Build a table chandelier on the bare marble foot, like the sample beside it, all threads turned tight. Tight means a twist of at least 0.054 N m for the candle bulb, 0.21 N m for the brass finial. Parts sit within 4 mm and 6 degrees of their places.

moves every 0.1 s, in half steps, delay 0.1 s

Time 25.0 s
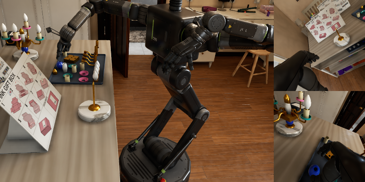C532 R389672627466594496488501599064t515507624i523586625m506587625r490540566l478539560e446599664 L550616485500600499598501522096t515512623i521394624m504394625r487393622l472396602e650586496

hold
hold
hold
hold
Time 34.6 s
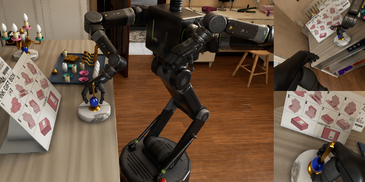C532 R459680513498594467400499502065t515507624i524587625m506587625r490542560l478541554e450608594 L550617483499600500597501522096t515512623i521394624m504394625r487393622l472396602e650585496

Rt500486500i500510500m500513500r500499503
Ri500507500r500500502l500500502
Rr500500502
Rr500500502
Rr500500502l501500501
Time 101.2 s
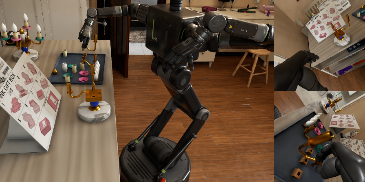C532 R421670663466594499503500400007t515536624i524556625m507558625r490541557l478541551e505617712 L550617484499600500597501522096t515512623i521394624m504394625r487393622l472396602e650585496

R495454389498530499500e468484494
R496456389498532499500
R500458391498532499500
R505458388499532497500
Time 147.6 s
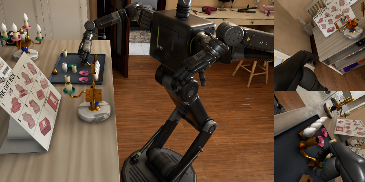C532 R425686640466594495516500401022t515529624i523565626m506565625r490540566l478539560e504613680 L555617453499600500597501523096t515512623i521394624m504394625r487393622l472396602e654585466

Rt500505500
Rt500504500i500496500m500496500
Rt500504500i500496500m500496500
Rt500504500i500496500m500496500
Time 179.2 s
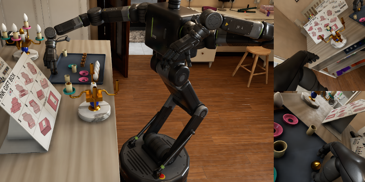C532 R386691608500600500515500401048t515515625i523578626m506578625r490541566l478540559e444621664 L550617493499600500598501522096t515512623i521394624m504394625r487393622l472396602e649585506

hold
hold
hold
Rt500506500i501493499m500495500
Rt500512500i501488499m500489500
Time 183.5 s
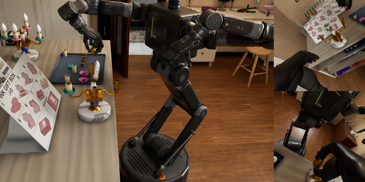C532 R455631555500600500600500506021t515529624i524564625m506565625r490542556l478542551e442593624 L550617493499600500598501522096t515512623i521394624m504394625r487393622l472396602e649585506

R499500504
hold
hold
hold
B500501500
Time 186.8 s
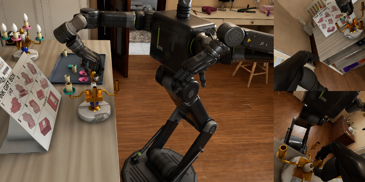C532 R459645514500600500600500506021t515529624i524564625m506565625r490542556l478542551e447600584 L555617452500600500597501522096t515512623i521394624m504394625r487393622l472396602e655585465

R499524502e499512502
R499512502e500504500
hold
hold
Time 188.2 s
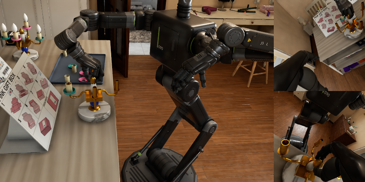C532 R459650514500600500600500506021t514529624i524564625m506566625r490542556l478542551e447602584 L556617452499600500597501523096t515512623i521394624m504394625r487393622l472396602e655584465

R497506501502500501500
R499498504500500500500
hold
hold
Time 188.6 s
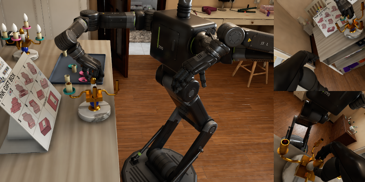C532 R459650514500600500600500506021t514529624i524564625m506566625r490542556l478542551e447602584 L556617452499600500597501523096t515512623i521394624m504394625r487393622l472396602e655584465

R497498501
Rt503510498i499493498r500501500
hold
R499498504500524500500
R499498504500566500500
R498498506500602500500e488496593
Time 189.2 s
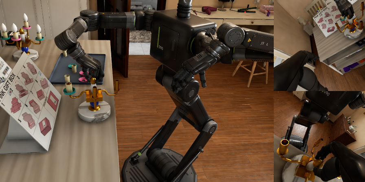C532 R459650514500600500600500496021t515529624i524564625m506566625r490543556l478542551e446603589 L556617452499600500597501522096t515512623i521394624m504394625r487393622l472396602e655584465

R498498506500616500500
R499498504498618499500e500476603
R497500501498616499500
R497498501498608499500e510450571
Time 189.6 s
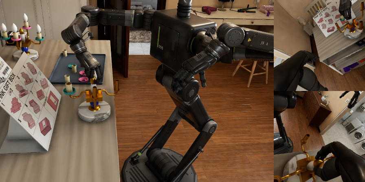C532 R460650515499600501569501427020t515531624i524564625m506567625r490543556l478542551e445599608 L556617452499600500597501523096t515512623i521394624m504394625r487393622l472396602e655584465

R497498501498594499500t501507498m500492498
R497498503497584501500
R497498503497578501500
R497500503500576500500
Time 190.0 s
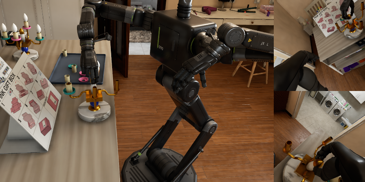C532 R460650515500600501513501401020t515530624i524564625m507567626r490543556l478542551e447589615 L556617452499600500597501523096t515512623i521394624m504394625r487393622l472396602e655585465

R497500503500578500500e500492487
R497500503500580500500
R497500503499590502500
R497500503499596502500
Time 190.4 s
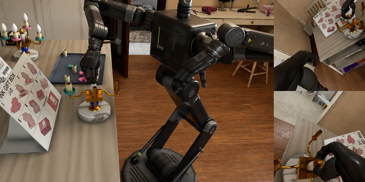C532 R460650514501600500460501408020t516531624i524564625m507567626r490543556l478542551e447588611 L556617452499600500597501523096t515512623i521394624m504394625r487393622l472396602e655585465

R497500503501606503500e498482411
R497500503502614501500
R497500503502618501500e510488381
R497500503502620501500
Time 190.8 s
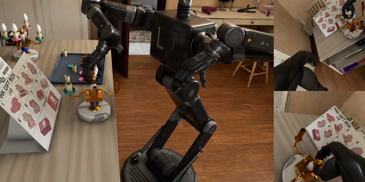C532 R460650514501600500410501457020t517530624i524564625m507566625r490543556l478542551e447586592 L556617452499600500597501522096t515512623i521394624m504394625r487393622l472396602e655584465

R497500503502620501500e529476387
R498500506502618501500t498509497m500495497e543450394
R498498506501618503500e546454406
R499498504503612503500e540472425
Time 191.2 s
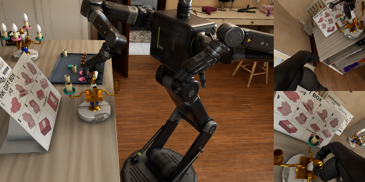C532 R460650514501600499407501536020t516529624i524563625m507565625r490543556l478542551e454579572 L555617452500600500597500523096t515512623i521394624m504394625r487393622l472396602e655584465

R499498504502578501500e527486450
hold
R500498506500508500500
Rt502510498i499496499
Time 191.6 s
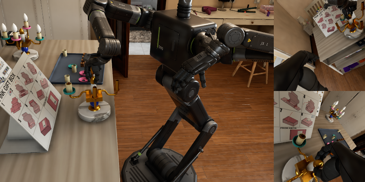C532 R459651514500600500431500573020t514528624i524562625m507565624r490543556l478542551e457578566 L555617452500600500597500523096t515512623i521394624m504394625r487393622l472396602e655584465

hold
Rt501506499i499498499m500498499
R500498506501496498500t499501500i500499500m500499500
R499498508501488498500t499499500i500501500m500501500
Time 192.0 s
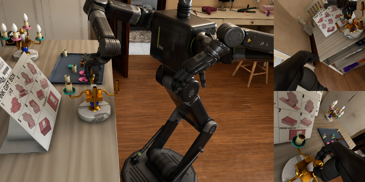C532 R459650514499600500432500573021t515528624i524563625m507565624r490543556l478542551e457578566 L555617452500600500597500522096t515512623i521394624m504394625r487393622l472396602e655584465

R500498506501478498500t499499500i500501500m500502500
R501500504500456500500t499499499i500502500m500503500
R499500504500424500500t499499499i500503500m500503500
R499500502500398500500t499499499i500502500e485478558
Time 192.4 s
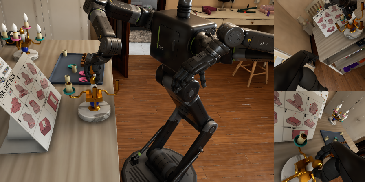C532 R459650514500600500418500557026t515525624i524564625m507567624r490543556l478542551e456576571 L556617452499600500597501522096t515512623i521394624m504394625r487393622l472396602e655584465

R499498502500388500500
R499498502500386500500e480486586
R499498502500388500500i500503500m500501500r500499502l500498502
R499500502501388498500t500500501i500504500m500501501r500498506l501497503e480508605
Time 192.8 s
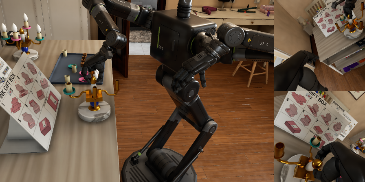C532 R459650515500600500401500485029t514524623i524566625m507569624r490543556l478542551e452573587 L556617452499600500597501522096t515512623i521394624m504394625r487393622l472396602e655584465

R499500502501388498500l500498506e485514609
R497498501498390499500t501500501m499501501
R497498501498398499500r500500502l500500503e498512583
R497500501499406497500r500500502l501500502e505498556
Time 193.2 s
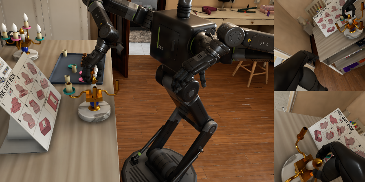C532 R460650515499600501439500421031t515524624i524570625m506570625r490541562l478539557e450576606 L556617452499600500597501522096t515512623i521394624m504394625r487393622l472396602e655585465

R496500499499418497500t500499500r500500502l501500502
R496498499498426499500r500500502
R496498499498430499500r500500502e492534518
R496498499498428499500e482570515
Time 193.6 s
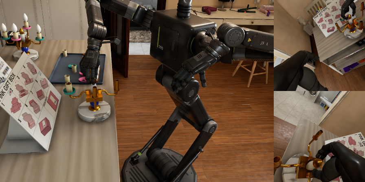C532 R460650515500600501489501401032t515523624i524570625m506570626r490541565l479539559e450578612 L556617452499600500597501522096t515512623i521394624m504394625r487393622l472396602e655584465

R496500501500426500500e477600511
R497500503500424500500e480606498
R497502503500416500500e485594474
R497500501500402500500
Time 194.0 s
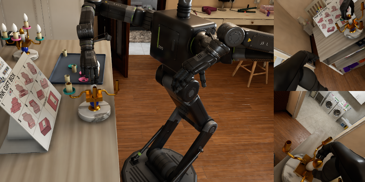C532 R459650515500600501539501408032t515523624i524570625m506570626r490541566l479539559e446597611 L556617452499600500597501523096t515512623i521394624m504394625r487393622l472396602e655584465

R498500499500390500500
R501498498500386500500
R500500500500384500500e504512394
R500500500500386500500e511494392
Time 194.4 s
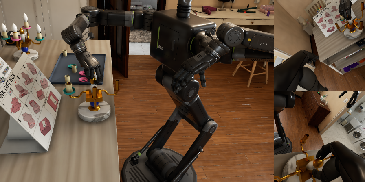C532 R459650515500600500591500458032t515523624i524570625m506570626r490541566l479539559e445604595 L555617452499600500597501523096t515512623i521394624m504394625r487393622l472396602e655584465

R497500501500414500500
R497498501502456501500
hold
hold
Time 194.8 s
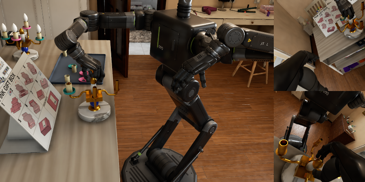C532 R460650514501600500600499506032t515523624i524570625m506570626r490541566l479539559e447603584 L556617452499600500597501523096t515512623i521394624m504394625r487393622l472396602e655584465

R499500504
Rt500504500i500498501m500496500
Rt500505500i500496501m500495500
Rt500505500i500495500m500494500
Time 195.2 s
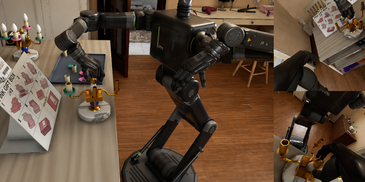C532 R459650515500600501600500506029t515525624i524569626m506568626r490541566l479539559e447603584 L555617452500600500597500522096t515512623i521394624m504394625r487393622l472396602e655584465

Rt500505500i500493500m500495500
Rt500502499i500497499m500499499
Rt501507498i499497499m500497498r500500499l500500499
Rt501512496i499496498m500495497r500500497l501500497
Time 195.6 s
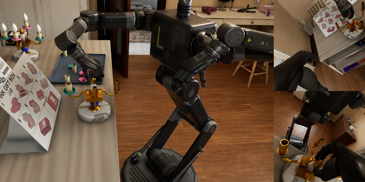C532 R459650514500600501600500506022t515527624i524564625m506565625r490541565l479539559e447602584 L556617452499600500597501523096t515512623i521394624m504394625r487393622l472396602e655584465

Rt501512497m500494498
R499498502500510500500t501512497i499495499m500493498r500500497
R499498502500548500500r500500497l501500498e492494544
R499498502499588502500t500507498i500497499m500495498l500500498
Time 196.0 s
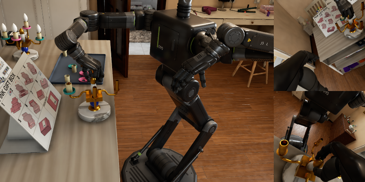C532 R459651514500600501600500494020t515529624i523563625m506564625r490540562l479539556e446602587 L555617452499600500597501522096t515512623i521394624m504394625r487393622l472396602e655584465

R499498504497612501500r500500497l500500498e490488606
R497498503497616501500t500509498i500496499l500500498
R497498501498616499500t501510498i499496499m500494498r500501497l500501498
R497498501498612499500t502511498i499495499m500492498l500501498e509454575
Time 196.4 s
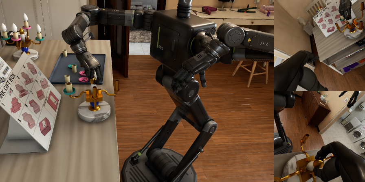C532 R460651515499600501568501426021t514529624i524564625m506566625r490540559l479539553e445599606 L556617452499600500597501522096t515512623i521394624m504394625r487393622l472396602e655585465

R497498501498600499500m499492497r500501498
R496498501498586499500r500501498l500501499e512440534
R496500501500578500500t501509497i499494498l500501499
R495500503499576502500
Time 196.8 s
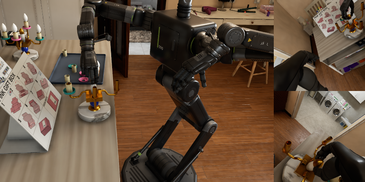C532 R460651514500600501512501401020t516530624i524564625m506565625r490542556l478541551e447589614 L556617452499600500597501523096t515512623i521394624m504394625r487393622l472396602e655585465

R497500503499576502500t500510497m500492497r499501499l500501499e503486499
R495500503500576500500
R495498503500584500500
R495498503502592501500
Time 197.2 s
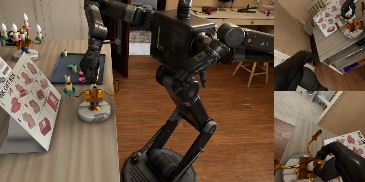C532 R460651514501600500460500408020t515530624i524564625m506565625r490543556l478542551e447586612 L556617452499600500597501523096t515512623i521394624m504394625r487393622l472396602e655585465

R495500503501600503500
R495500503501610503500
R495498503501616503500e506488388
R494498504502618501500
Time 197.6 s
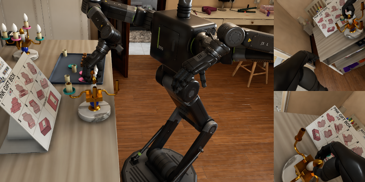C532 R460651514500600500409500458020t516530624i524564625m506565625r490543556l478542551e447585594 L556617452499600500597501523096t515512623i521394624m504394625r487393622l472396602e655585465

R494500504502618501500e523488387
R496500505502618501500e538460391
R498498506502618501500e545450401
R498498506502620501500i499496499m500495498e543466415
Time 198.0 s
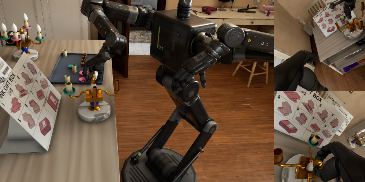C532 R459651514500600500406500535020t516528624i524563625m506564625r490543556l478542551e453579574 L556617452499600500597501523096t515512623i521394624m504394625r487393622l472396602e655584465

R498498506502598501500e533482437
R498498506502556501500
hold
hold
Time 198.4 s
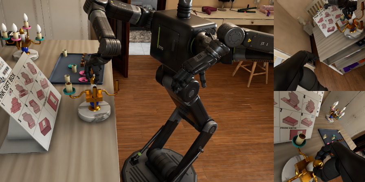C532 R459651514499600500431499572020t515528624i524562625m506564625r490543556l478542551e457577566 L555617452499600500597501523096t515512623i521394624m504394625r487393622l472396602e655584465

hold
R499498502500500500500
hold
hold
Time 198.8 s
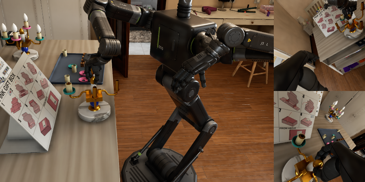C532 R459651514499600500431499573020t515528624i524562625m506564625r490543556l478542551e457577566 L555617452500600500597501522096t515512623i521394624m504394625r487393622l472396602e655584465

hold
R499498502500500500500
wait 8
R499498504501498498500t501508498i499498499m500497499
R500498506501494498500t500501500i500499500m500499500
R500498506501484498500t500499500i500501500m500501500
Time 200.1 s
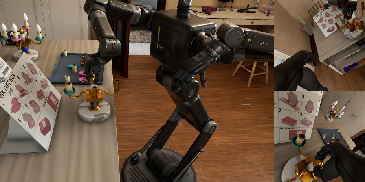C532 R459651514499600500431499572021t515528624i524563625m506564625r490543556l478542551e457577566 L556617452499600500597501523096t515512623i521394624m504394625r487393622l472396602e655584465

R498498506501470498500t499499500i500502500m500502500
R499498504500438500500t499499500i500502500m500503500
R499500504500408500500t499498500i500503500m500503500
R499500504500390500500t499497500i500503500m500503500e481478570
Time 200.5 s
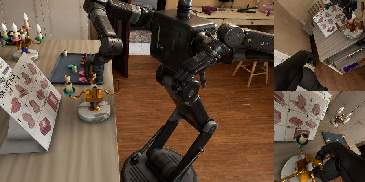C532 R459651514500600500413500549026t515525625i524565625m506566625r490543556l478542551e455575572 L556617452499600500597501523096t515512623i521394624m504394625r487393622l472396602e655584465

R499500502501386498500
R499498502500386500500t500499500i500503500m500502500r500498502l500499501e479490594
R499498502500386500500r500498506l501498505
R499498502498386499500m500501500r500499505l501499504e482512612
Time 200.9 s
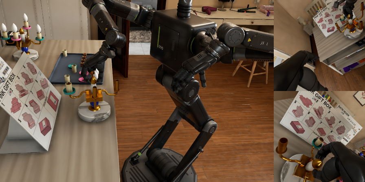C532 R459651515500600501404500474031t515523624i524568625m506569625r490541557l478541551e451573590 L556617452499600500597501522096t515512623i521394624m504394625r487393622l472396602e655585465

R497498501499388497500i500501500m500501500r500500503l501498504
R497500501499396497500r500500505l501499504e496514589
R497500501501404498500l500499504e503498566
R498500499500414500500r500500504
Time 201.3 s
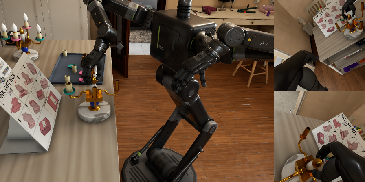C532 R460651515500600501447501415032t515523624i524570625m506570625r490540563l479539557e450575608 L556617452499600500597501522096t515512623i521394624m504394625r487393622l472396602e655585465

R496498499498424499500
R496500499498430499500
R496498499498432499500l501500501e487548521
R496498501498430499500e479586512
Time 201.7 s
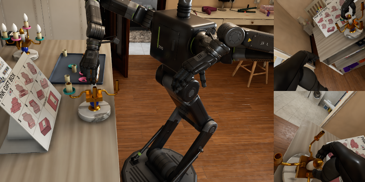C532 R460651514499600501496501400033t515523624i524570625m506570625r490541566l478539559e449579612 L556617452499600500597501523096t515512623i521394624m504394625r487393622l472396602e655584465

R497500503501426498500e477606505
R497500503500420500500e481604487
R497500501500408500500
R498502499500394500500
